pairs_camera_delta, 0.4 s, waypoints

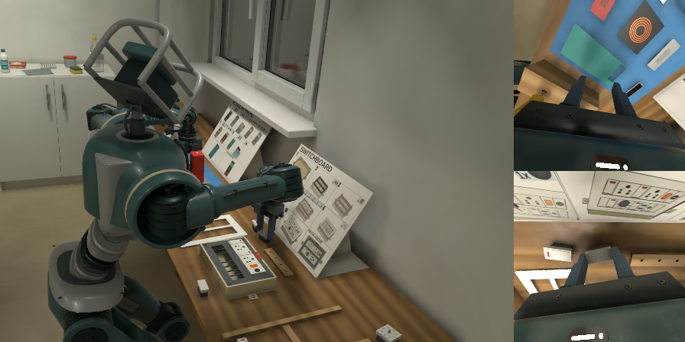R 27 199 1563, -8 92 38, 61 35 -71, 44. L -263 -5 1770, -8 92 38, 66 -24 72, 48. Base. Camera 814, 9 -92 -38

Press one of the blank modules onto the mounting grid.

R: position x=-7 y=-28 z=-31 rotation rx=+1.3 ry=-13.8 rz=-5.8 grip=-11 | base forward=+0 left=+0 turn_left=+0.0
